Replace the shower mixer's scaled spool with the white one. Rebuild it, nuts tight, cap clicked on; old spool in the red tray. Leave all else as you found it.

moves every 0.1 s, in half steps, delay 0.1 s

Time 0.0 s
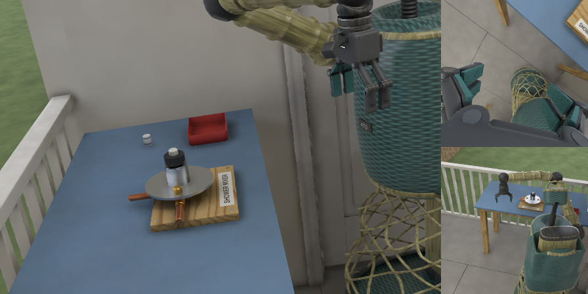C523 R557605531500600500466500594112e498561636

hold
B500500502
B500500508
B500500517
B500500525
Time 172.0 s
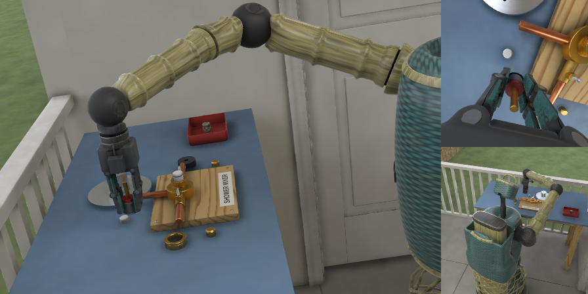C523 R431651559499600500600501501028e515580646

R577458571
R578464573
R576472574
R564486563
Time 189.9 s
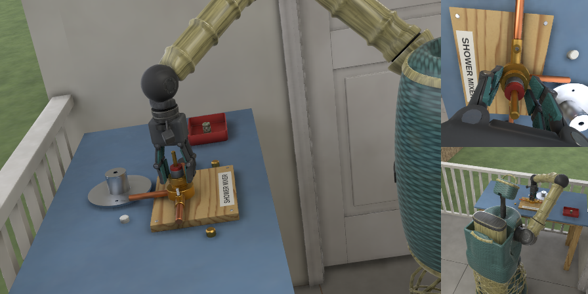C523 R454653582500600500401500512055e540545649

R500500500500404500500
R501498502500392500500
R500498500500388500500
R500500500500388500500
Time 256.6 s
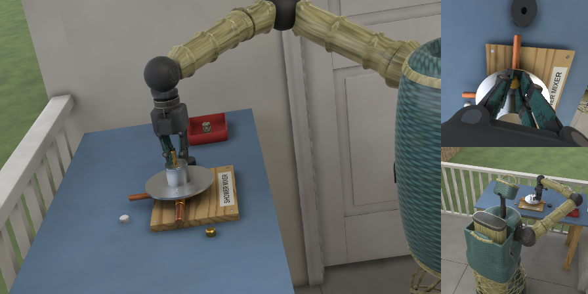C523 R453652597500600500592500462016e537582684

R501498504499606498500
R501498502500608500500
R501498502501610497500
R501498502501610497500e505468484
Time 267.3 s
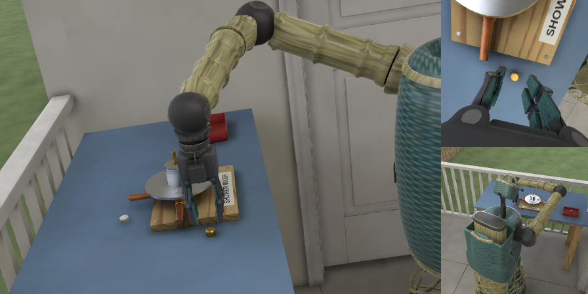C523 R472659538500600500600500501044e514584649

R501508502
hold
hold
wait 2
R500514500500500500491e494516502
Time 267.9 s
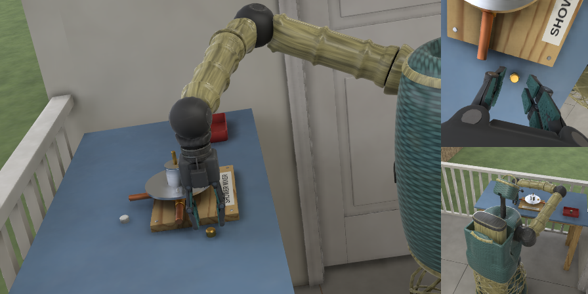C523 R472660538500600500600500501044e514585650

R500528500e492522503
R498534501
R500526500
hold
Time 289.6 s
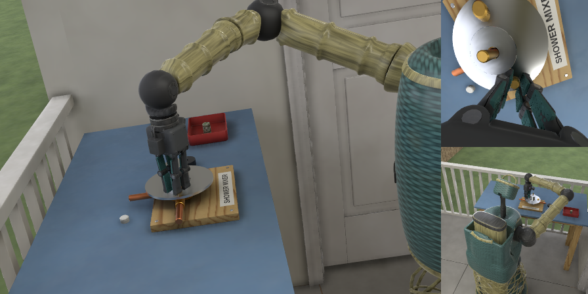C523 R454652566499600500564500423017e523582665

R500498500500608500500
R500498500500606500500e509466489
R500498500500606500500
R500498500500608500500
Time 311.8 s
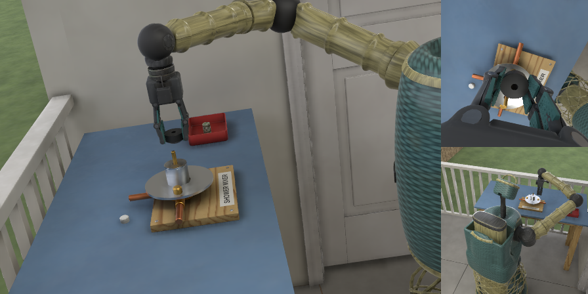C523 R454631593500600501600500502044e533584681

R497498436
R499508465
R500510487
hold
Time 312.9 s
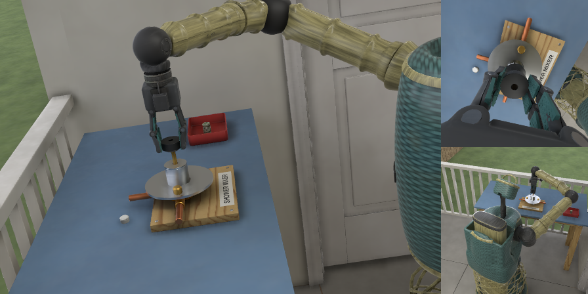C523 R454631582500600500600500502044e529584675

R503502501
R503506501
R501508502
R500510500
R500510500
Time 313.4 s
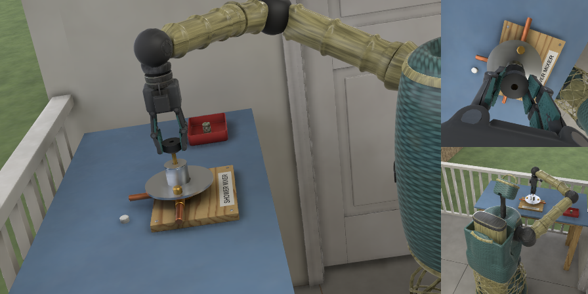C523 R454633582500600500600500502044e529584676

R500510500
R500514500
R500518500
R500520500
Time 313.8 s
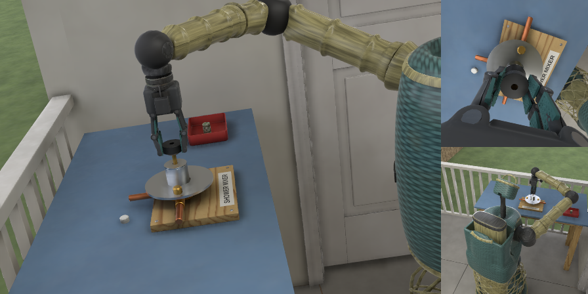C523 R454633582500600500600500502044e529585676

R500522500
R500524500
R500524500
R500522500
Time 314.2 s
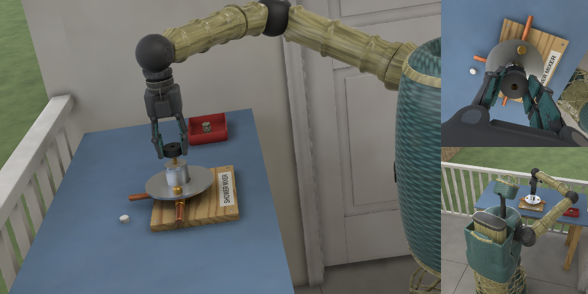C523 R454635582500600500600500502044e529585676

R500522500
R500524500
R500524500
R500524500
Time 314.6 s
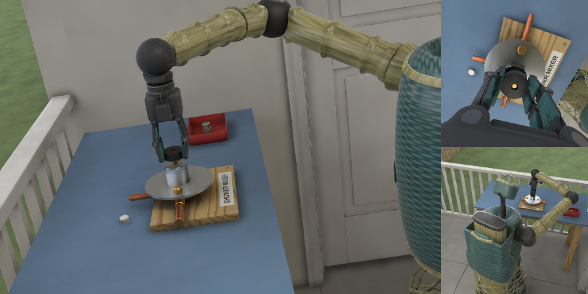C523 R454638582500600500600500502044e529586676

R500522500
R500522500
R500522500
R500522500
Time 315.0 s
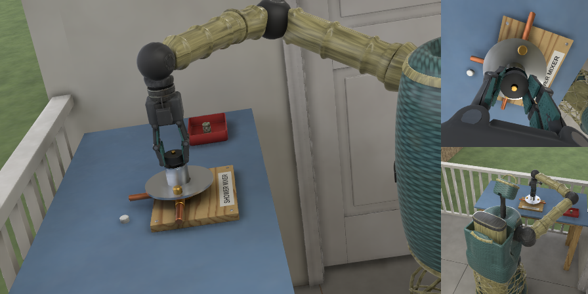C523 R454640582500600500600500502044e528588677

R500524500
R500528500
R500534500
R498502501500500500500
hold
R500502500
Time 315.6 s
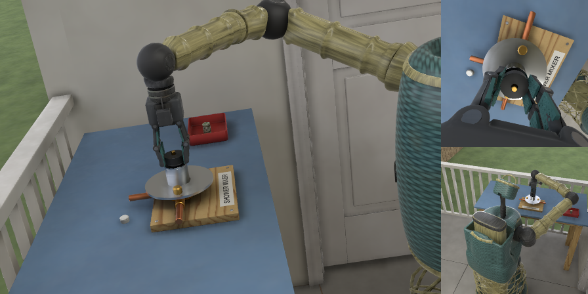C523 R453640582500600500600500502044e528587677

hold
hold
hold
R502502499500500500519
hold
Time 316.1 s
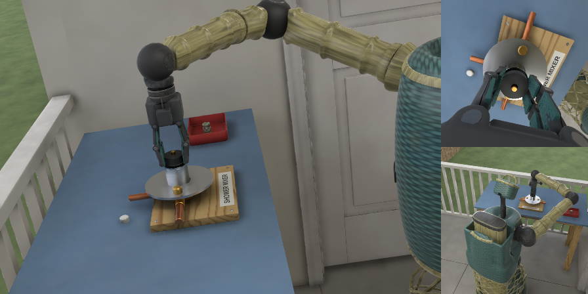C523 R454640582500600500600500502045e529587677

hold
hold
R500498500
R500480500
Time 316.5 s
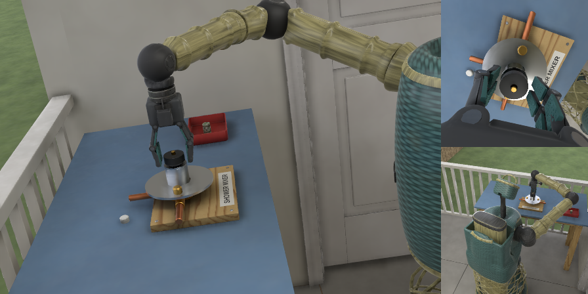C523 R454641582500600500600500502064e529587677

R499456498500500500480
R477450487
R447460476
R423484467
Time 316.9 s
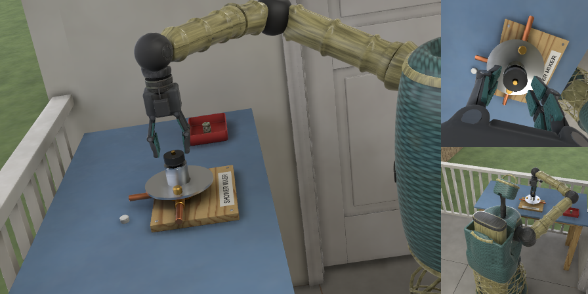C523 R452633581499600500600501502052e528584675

R418508463
R418530464500502500500
R421544466
R428558469
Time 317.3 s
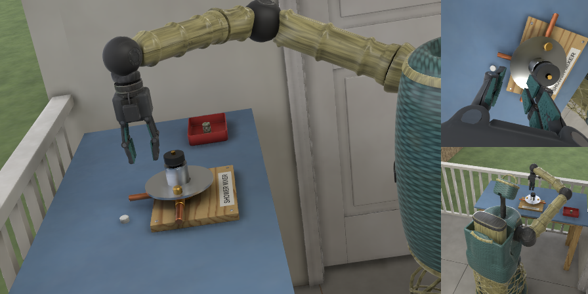C523 R435633574501600500600499502044e519585660

R438570473
R453580480
R466586486
R480576492
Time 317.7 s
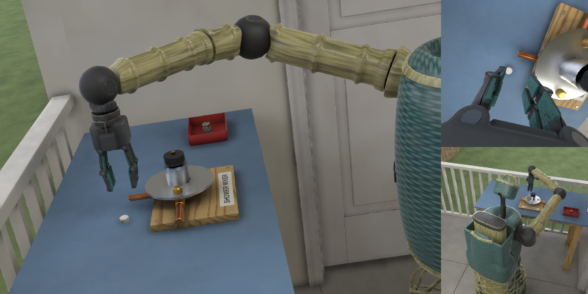C523 R421650568501600500600499501044e510596648

R492558494501500502500e489534498
R497536499
R500522500
R501510502
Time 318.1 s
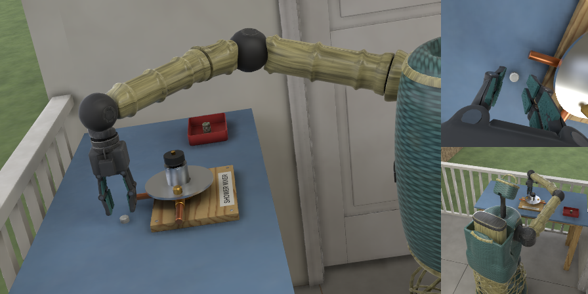C523 R419661567500600500600500501044e508601648

hold
hold
hold
hold
R499514498500500500492
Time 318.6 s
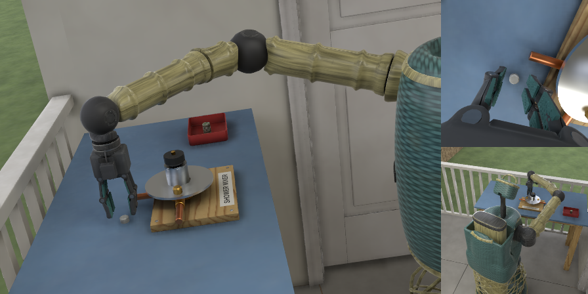C523 R419662567500600500600500501044e508601649

R499526498
R500530500
R500522500
R500512500
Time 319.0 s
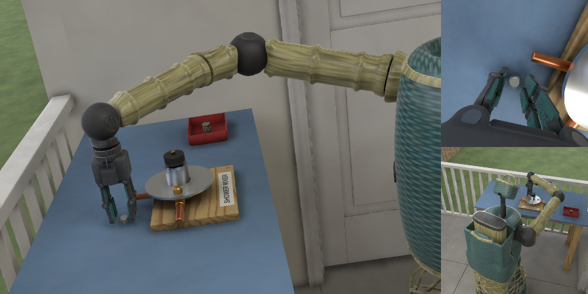C523 R419666567500600500600500501036e508603649

hold
hold
R500500500500500500464
hold
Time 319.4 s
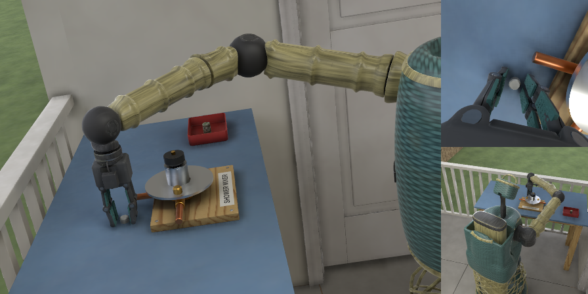C523 R419668567500600500600500501036e507604649

hold
hold
hold
hold
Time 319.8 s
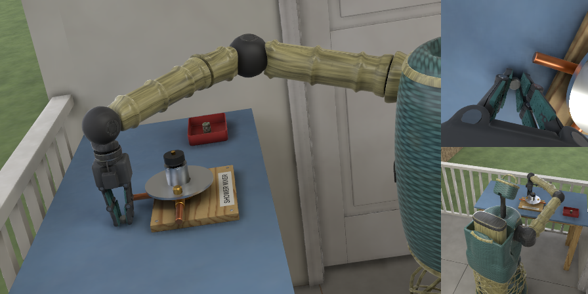C523 R419668567500600500600500501018e507604649

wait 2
R500484500
R502468499
R507446502
R515430506
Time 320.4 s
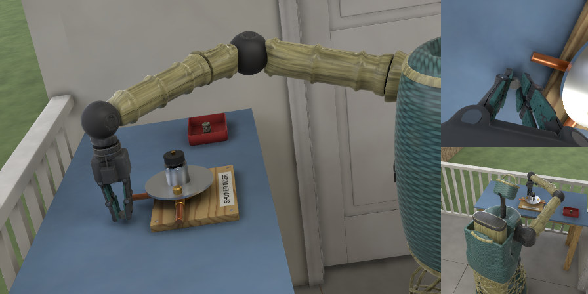C523 R419662567500600500600500501018e508601649

R527418512
R541416516
R554420522
R562426527
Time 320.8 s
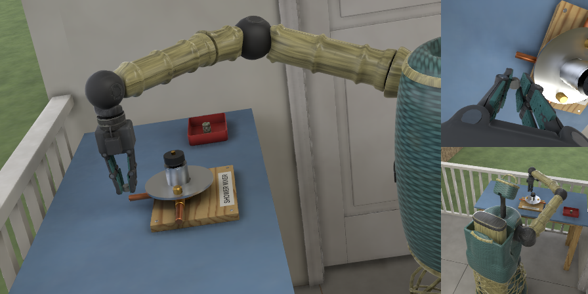C523 R427644570499600500600501501018e514591655

R569434529
R574440530
R579450532e545476557
R579462532e545482557
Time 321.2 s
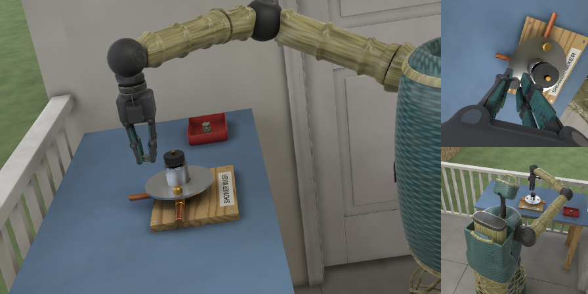C523 R443631577499600500600501501018e524583667

R567486528e536494549
R547506520
R524518509
R507516502
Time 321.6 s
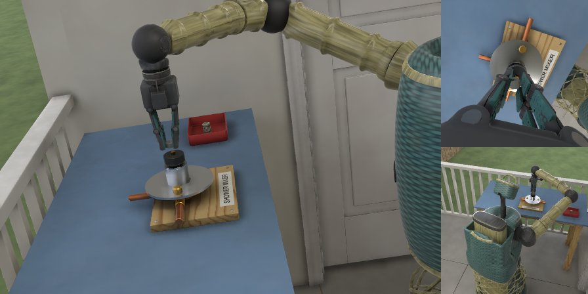C523 R453631582500600500600500501018e529583675

hold
R500502500
hold
hold
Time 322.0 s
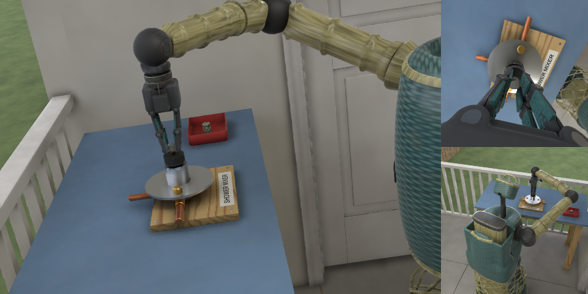C523 R454632582500600500600500501018e529583676

R499500498
hold
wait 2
R500502500
R502502499
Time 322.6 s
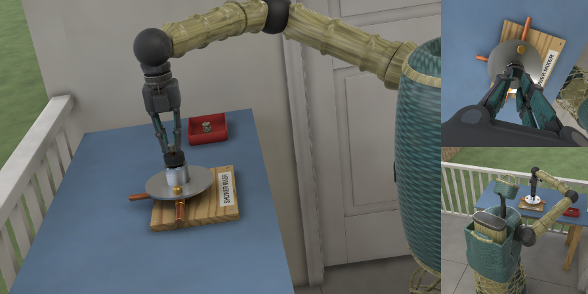C523 R454632582500600500600500501018e529583675

R503504501
R500508500
R500510500
R499510498
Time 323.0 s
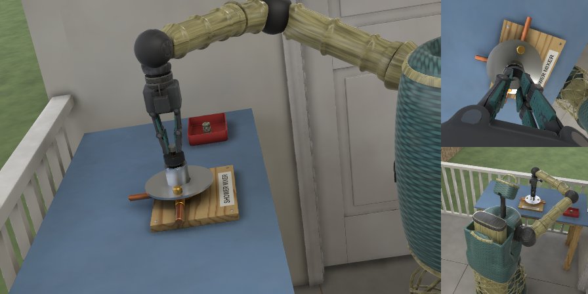C523 R454633582500600500600500501018e529584676

R500510500
R500510500
R500510500
R501514497
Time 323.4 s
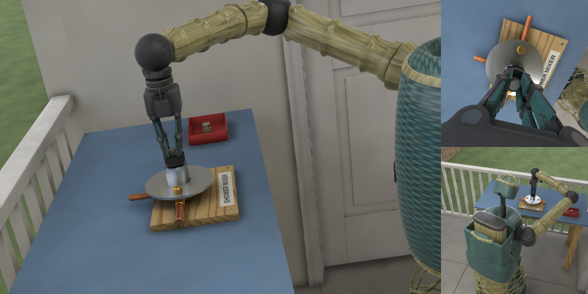C523 R454635582500600500600500501018e529585676

R499518498
R499522498
R500526500
R500530500
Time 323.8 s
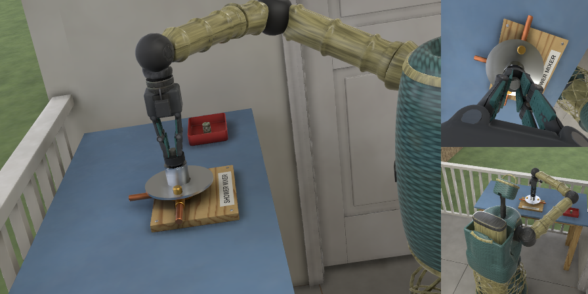C523 R454635582499600500600501501018e529585676

R499534498
R498502501500500500500
hold
R500502500
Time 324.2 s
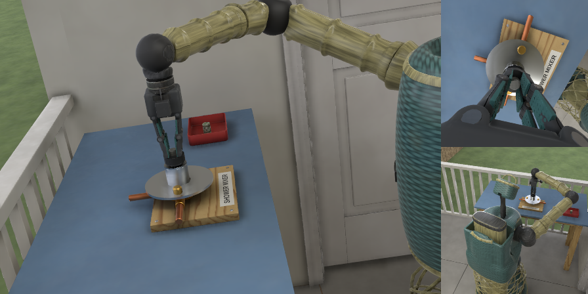C523 R453635582499600500600501501018e529585676

hold
hold
hold
R501502497502500499518
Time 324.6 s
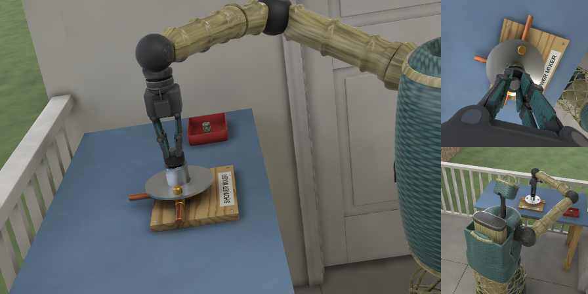C523 R454635582499600500600501501018e529585676

hold
hold
hold
R502494499
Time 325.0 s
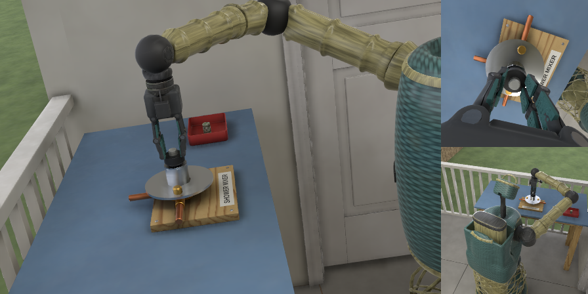C523 R454635582500600501600500501036e529584676

R500472500
R502446499499500498540
R515428499500500500540
R532426500500500500540
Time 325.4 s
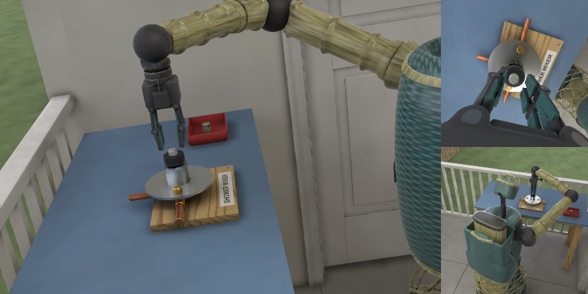C523 R454628582500600500600500501043e530582675

R557434500500500500528
R574448500
R568466500e530484526
R549480500
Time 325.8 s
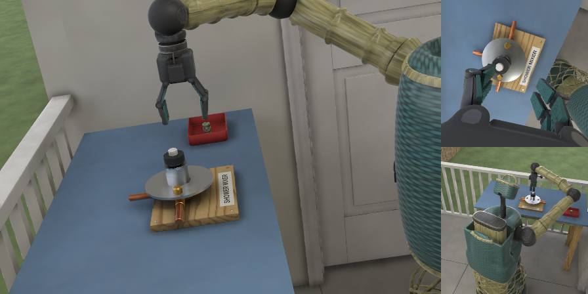C523 R468614582499600500600501501080e538574679

R523492500
R508496499
hold
hold
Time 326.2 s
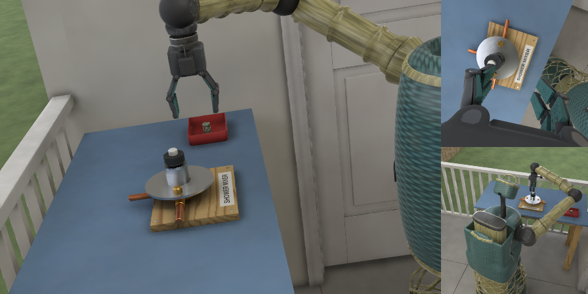C523 R471613582500600500600500501080e539573681

hold
hold
hold
hold
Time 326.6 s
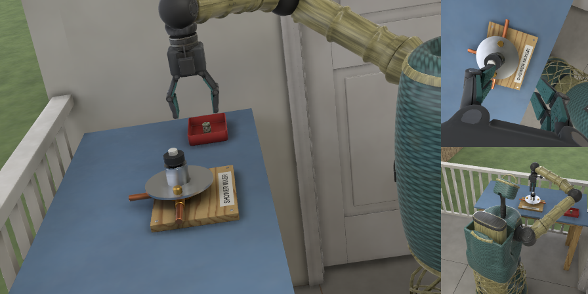C523 R471613582500600500600500501080e539573680

hold
hold
hold
hold
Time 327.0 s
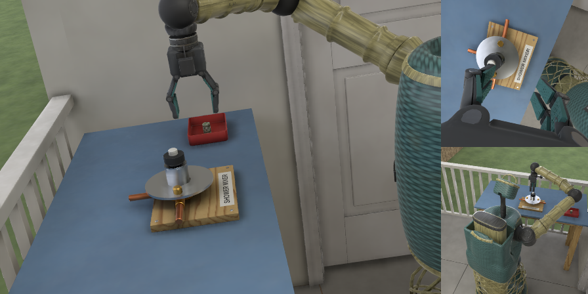C523 R471613582500600500600500501080e539573680

done
